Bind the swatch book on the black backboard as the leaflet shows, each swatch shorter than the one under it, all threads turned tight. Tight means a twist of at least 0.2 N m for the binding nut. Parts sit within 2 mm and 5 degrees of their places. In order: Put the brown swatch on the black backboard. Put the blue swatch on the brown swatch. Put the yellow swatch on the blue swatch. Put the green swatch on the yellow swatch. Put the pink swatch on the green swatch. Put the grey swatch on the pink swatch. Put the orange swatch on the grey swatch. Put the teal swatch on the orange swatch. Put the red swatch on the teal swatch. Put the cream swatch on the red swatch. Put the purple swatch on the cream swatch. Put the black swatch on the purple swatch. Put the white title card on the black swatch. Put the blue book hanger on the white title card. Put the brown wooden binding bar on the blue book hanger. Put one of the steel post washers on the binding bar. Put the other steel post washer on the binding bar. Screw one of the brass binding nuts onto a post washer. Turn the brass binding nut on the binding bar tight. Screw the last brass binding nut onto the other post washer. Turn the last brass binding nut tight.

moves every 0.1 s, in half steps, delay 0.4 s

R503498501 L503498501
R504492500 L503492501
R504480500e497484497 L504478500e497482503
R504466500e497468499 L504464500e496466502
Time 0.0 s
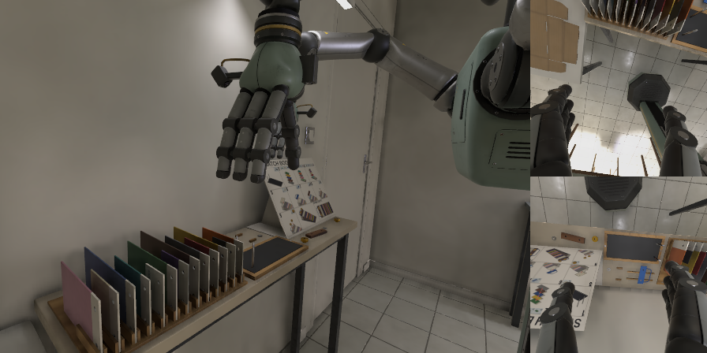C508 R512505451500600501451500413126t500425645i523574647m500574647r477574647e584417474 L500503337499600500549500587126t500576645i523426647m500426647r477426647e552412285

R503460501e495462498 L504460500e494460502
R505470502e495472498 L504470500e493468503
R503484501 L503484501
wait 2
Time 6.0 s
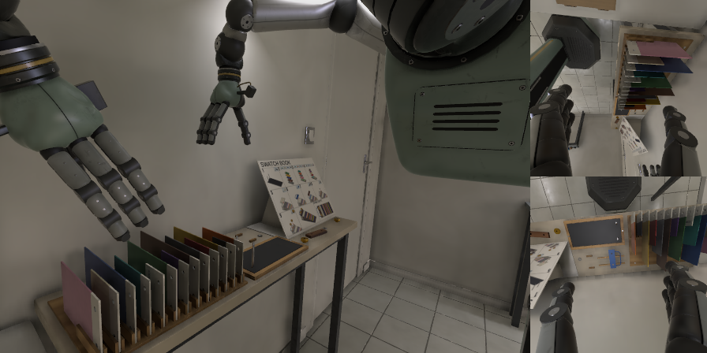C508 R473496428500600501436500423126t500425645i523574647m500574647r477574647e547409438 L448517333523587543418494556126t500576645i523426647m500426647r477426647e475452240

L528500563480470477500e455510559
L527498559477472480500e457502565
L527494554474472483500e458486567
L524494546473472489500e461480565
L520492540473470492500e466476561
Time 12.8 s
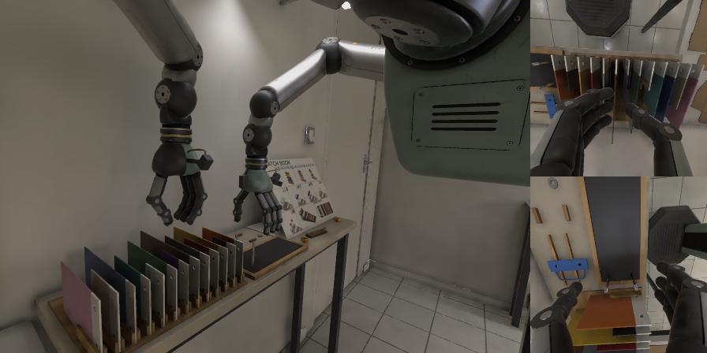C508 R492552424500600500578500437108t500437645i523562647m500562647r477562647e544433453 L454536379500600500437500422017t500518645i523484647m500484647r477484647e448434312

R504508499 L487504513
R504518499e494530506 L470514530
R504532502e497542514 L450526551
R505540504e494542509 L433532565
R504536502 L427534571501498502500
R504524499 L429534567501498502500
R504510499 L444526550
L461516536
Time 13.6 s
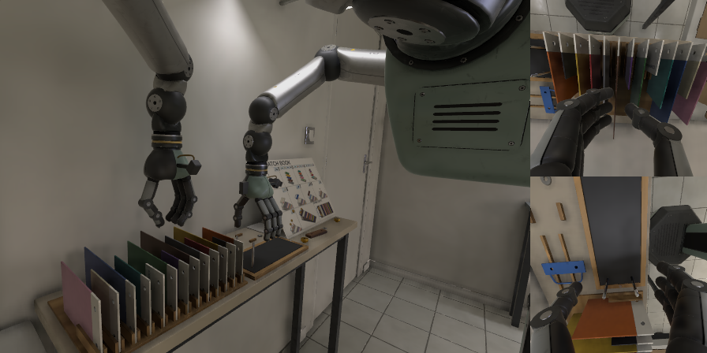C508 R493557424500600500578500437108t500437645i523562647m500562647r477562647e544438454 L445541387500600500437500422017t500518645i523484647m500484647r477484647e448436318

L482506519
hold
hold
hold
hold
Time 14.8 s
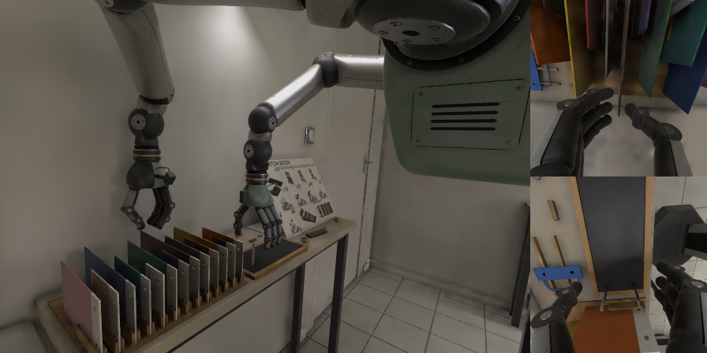C508 R493562425500600500578500437108t500437645i523562647m500562647r477562647e543442455 L429548402500600500438500422017t500518645i523484647m500484647r477484647e451444337

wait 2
R503480498500498500500 L503508498
R502460499500494500500 L503518498
R501440497499484503500 L503528498502498499500
R499424496499474503500 L503532498t500498500i500502500m500502500r500502500
R498416494501468504500 L505526497t500495500i500505500m500505500r500505500
R498418494501466504500 L503514498
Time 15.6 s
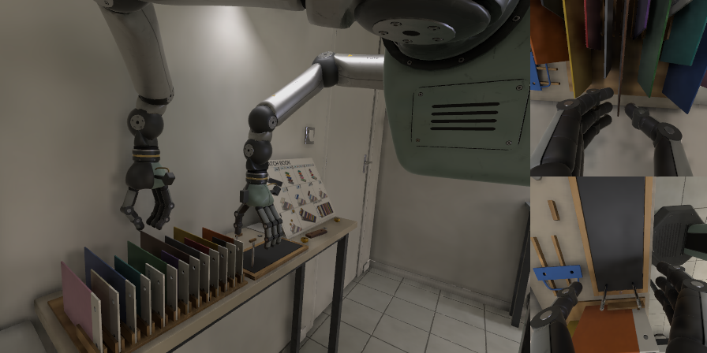C508 R493560424500600500578500438108t500437645i523562647m500562647r477562647e543441455 L429549402500600500438500422017t500518645i523484647m500484647r477484647e451445337

R500418493498464504500e525440490 L503506498t500495500i500505500m500505500r500505500
R500424493498464504500 Lt500495500i500505500m500505500r500505500e505496511
R498434494501462504500 Lt500495500i500505500m500505500r500505500
R498454494499464503500 Lt500495500i500506500m500506500r500506500
R497476495498464504500 L503498501t500495500i500505500m500505500r500505500
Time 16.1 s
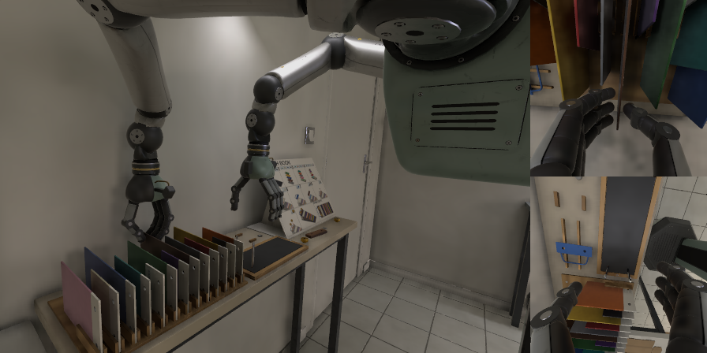C508 R492541423497600500591503458108t500437645i523562647m500562647r477562647e549427455 L429556401500600501438501421010t500515645i523487647m500487647r477487647e450449337

R497490495499464506500 Lt500495498i500503499m500503499r500503499
R499496496501464504500 Lt500486492i500506496m500506496r500506496
R499498496501464504500 Lt500478487i500510494m500510494r500510494
R498498494498464504500 Lt500478487i500512494m500512494r500511494
R498496494498464504500 Lt500478487i500513494m500513494r500512494
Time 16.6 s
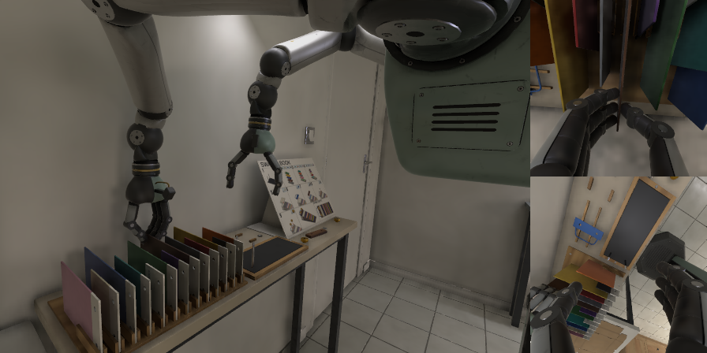C508 R491526422494600497599506492108t500437645i523562647m500562647r477562647e555416453 L429556401500600501438501421000t500511646i523493647m500493647r477493647e451448338

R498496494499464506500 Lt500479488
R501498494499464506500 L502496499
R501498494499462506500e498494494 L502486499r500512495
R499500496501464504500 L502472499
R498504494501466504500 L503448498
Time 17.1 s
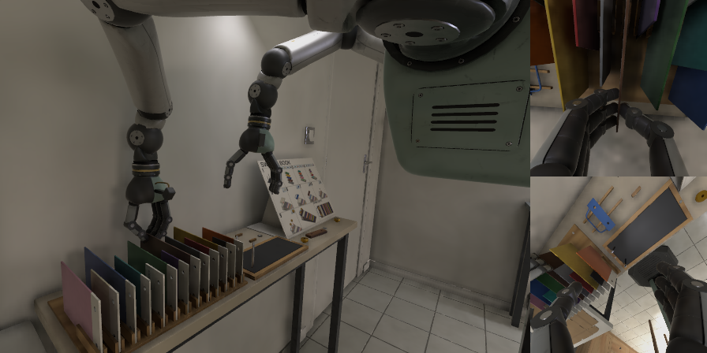C508 R490525420491599494596510526108t500437645i523562647m500562647r477562647e556414452 L429557401500600501438501421000t500508644i523493646m500493646r477493646e451449338

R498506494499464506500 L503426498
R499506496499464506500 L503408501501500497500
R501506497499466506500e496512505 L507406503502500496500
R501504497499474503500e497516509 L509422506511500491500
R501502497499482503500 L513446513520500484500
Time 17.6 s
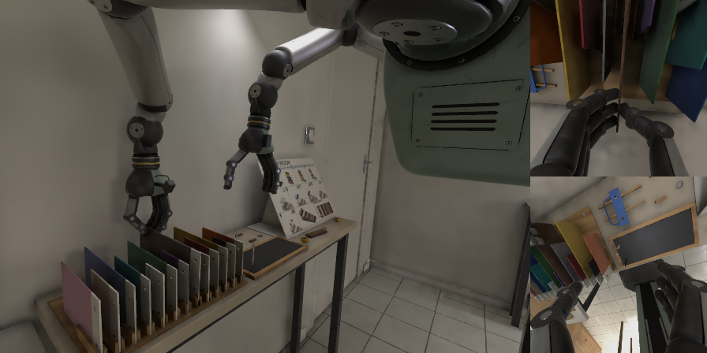C508 R489526419490599490581514557108t500437645i523562647m500562647r477562647e556413451 L429551401500600501438501421000t500508644i523493646m500493646r477494646e451445336

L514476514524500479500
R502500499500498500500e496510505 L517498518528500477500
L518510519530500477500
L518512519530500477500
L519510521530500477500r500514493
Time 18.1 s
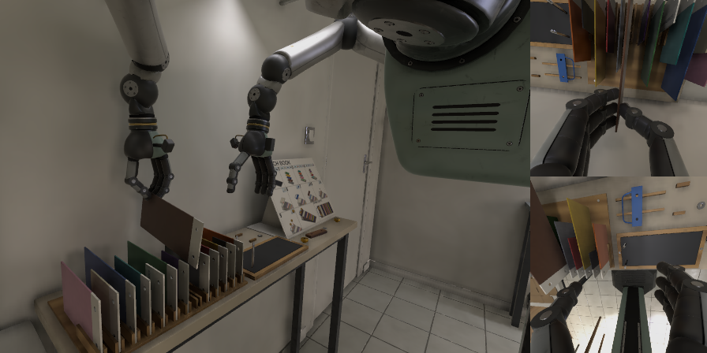C508 R488528418489599487561517577108t500437645i523562647m500562647r477562647e555415452 L431530403507599510439512422000t500508644i523493646m500493646r477493646e450436328

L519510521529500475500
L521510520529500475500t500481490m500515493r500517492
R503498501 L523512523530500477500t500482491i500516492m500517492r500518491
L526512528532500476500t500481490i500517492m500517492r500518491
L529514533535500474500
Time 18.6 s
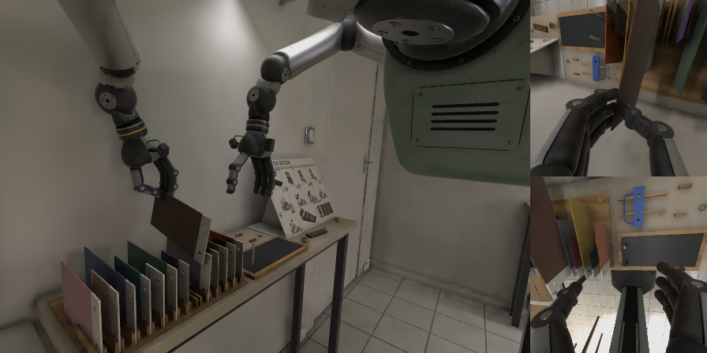C508 R488528418490599487561517578108t500437645i523562647m500562647r477562647e555416453 L435531409528589535445545430000t500507643i523493647m500492647r477491648e445446316

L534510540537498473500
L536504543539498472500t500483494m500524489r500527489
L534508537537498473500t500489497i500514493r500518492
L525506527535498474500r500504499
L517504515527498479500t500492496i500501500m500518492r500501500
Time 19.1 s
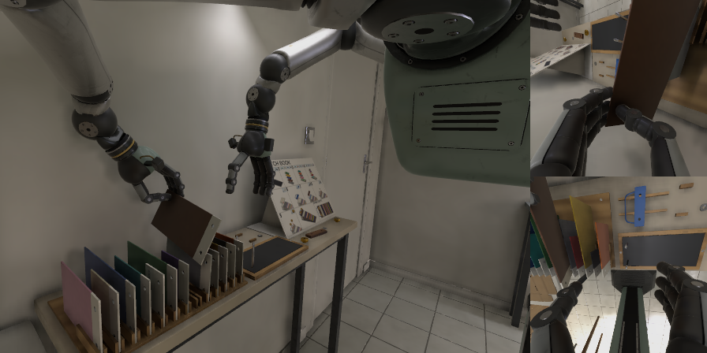C508 R488528417490599487561517578108t500437645i523562647m500562647r477562647e555416453 L438534413544572554456570443005t500505639i523484650m500482651r477480651e444458309

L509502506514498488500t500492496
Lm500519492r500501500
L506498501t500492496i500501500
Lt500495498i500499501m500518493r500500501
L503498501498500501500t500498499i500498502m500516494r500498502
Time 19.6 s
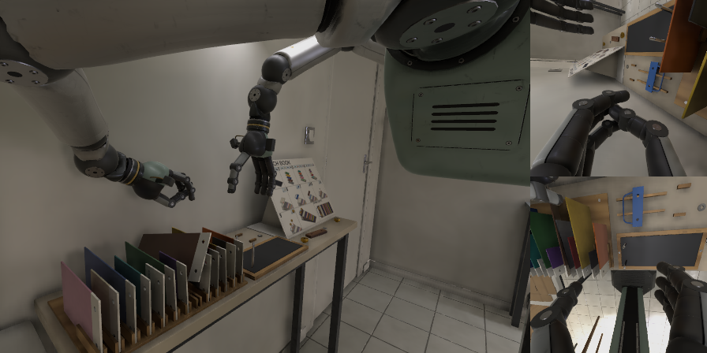C508 R488528418490599487561517578108t500437645i523562647m500562647r477562647e556415453 L445535422557542571474591467000t500496638i523505641m500488648r477505641e446475307

L499498496493500504500t500507502i500491503m500508496r500491503
L497500492488500511500t500520505i500483504m500497498r500484504
L492502488480498516500t500524505i500478503m500492498r500479503
L490502485473498521500t500523505m500490499
L490502485470498523500i500488501r500488501
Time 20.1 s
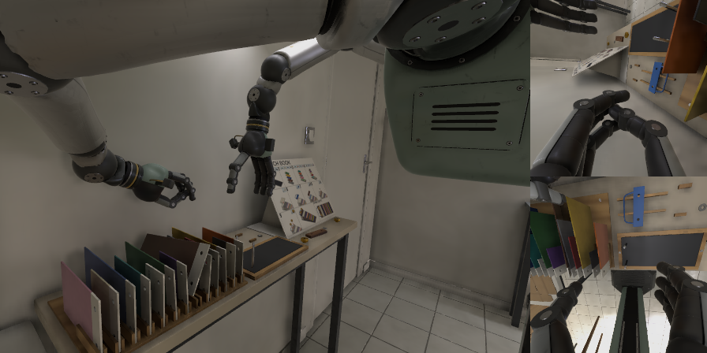C508 R488528418490599487561517578108t500437645i523562647m500562647r477562647e556415453 L445535422557540572476592468000t500496639i523505642m500488649r477505642e446476306

L490504485470498523500
L489504483470498523500
L489504483470498523500
L490504485470498523500
L492504484468498521500t500499500m500501499
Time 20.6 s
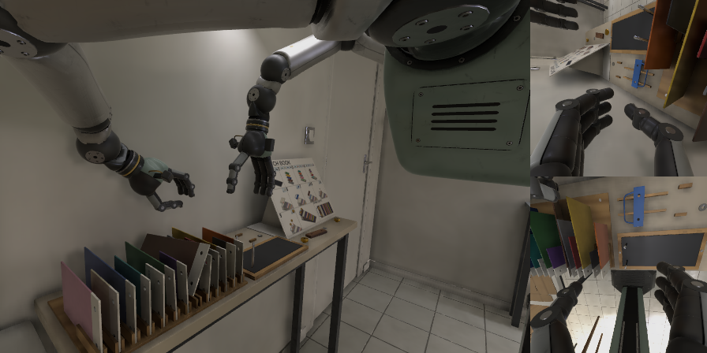C508 R488528418490599487561517578108t500437645i523562647m500562647r477562647e555415453 L442537419548561563463579451021t500519644i523483646m500481647r477484646e444466308

L492504484468498521500
L490506485470500523500e510458554
L489508483470500523500
L489512483470498523500t500500501
L488522482470498523500
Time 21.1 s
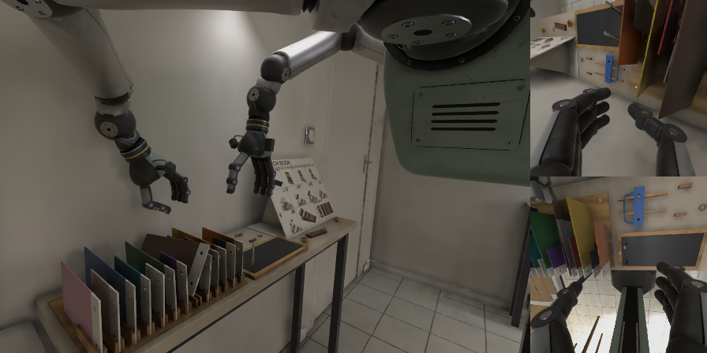C508 R488528418490599487561517578108t500437645i523562647m500562647r477562647e555415453 L438539414532584543451554431026t500522644i523480646m500479647r477480647e445455316

L488528482471498522500
L488532482473498521500
L490532485478498517500
L496526491486498512500
L499516496493500504500
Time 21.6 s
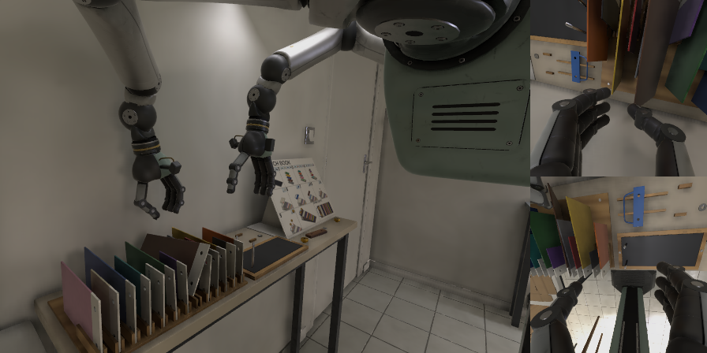C508 R488528418490599487561517578108t500437645i523562647m500562647r477562647e555415453 L434543409513598517444521420024t500522645i523480646m500480646r477480647e448447330

hold
hold
hold
hold
hold
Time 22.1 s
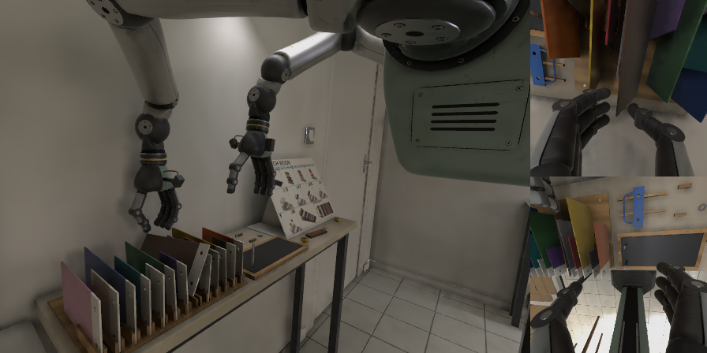C508 R488528418490599487561517578108t500437645i523562647m500562647r477562647e555415453 L431551406500600501444501417024t500522645i523480646m500480646r477480647e452448340

L501510497
L501520497
L501528494
L499530496
L499526496
L502518496499500503500t500498500i500501500m500501500r500502500
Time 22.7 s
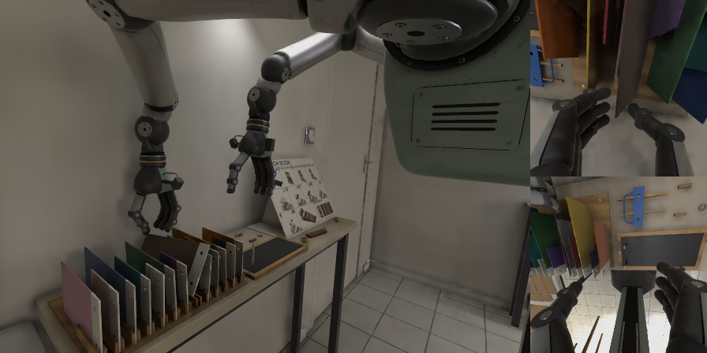C508 R488528418490599487561517578108t500437645i523562647m500562647r477562647e556415453 L431553406501600500444501417024t500522645i523480646m500480646r477480647e452449340

L497504492494500506500t500494500i500504500m500504500r500505500
L494494487490500507500
L492488488490502507500t500495500i500504500m500504500r500505500
L494490487489502509500t500494500i500504500m500504500r500505500
L495490489488502511500t500495500i500504500m500504500r500505500
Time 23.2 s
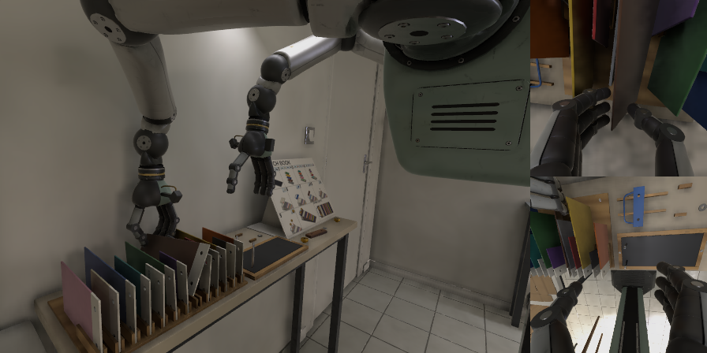C508 R488528418490599487561517578108t500437645i523562647m500562647r477562647e556415453 L430560404499600500444499417023t500521645i523480646m500480646r477481647e451454341

L496492491485502510500t500495500i500504500m500504500r500505500
L496494491485502510500t500494500i500504500m500504500r500505500
L499494491488502508500t500495500i500504500m500504500r500505500
Lt500495500i500504500m500504500r500505500
Lt500499500i500499500m500504500r500504500
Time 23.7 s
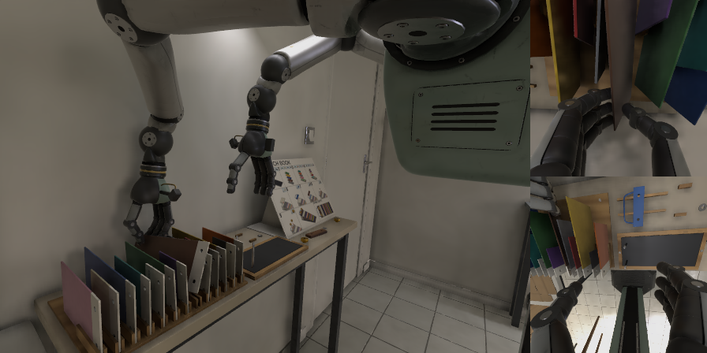C508 R488528418490599487561517578108t500437645i523562647m500562647r477562647e556415453 L427557401491599489443486419009t500513645i523486646m500486646r477488647e454452346

Li500499500m500504501r500501500
Lt500497499i500501500m500500499r500501500
Lt500488495i500506498m500504498r500505498
Lt500480489i500511496m500508495r500510495
Lt500475485i500514494m500512494r500514493
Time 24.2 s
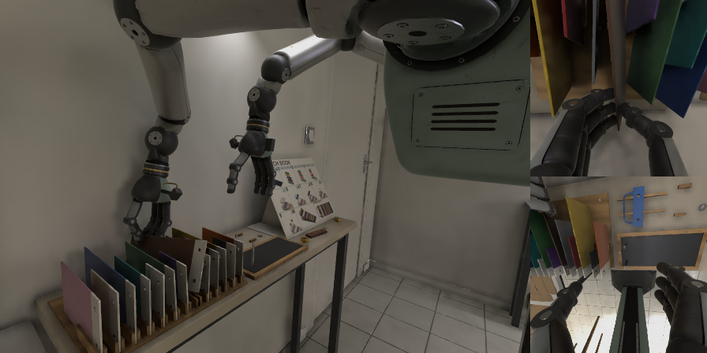C508 R488528418490599487561517578108t500437645i523562647m500562647r477562647e556415453 L427557400487598483443478421001t500510646i523488647m500491647r477493647e456452350

Lt500477486
Lt500478487m500512495
hold
hold
L503490501
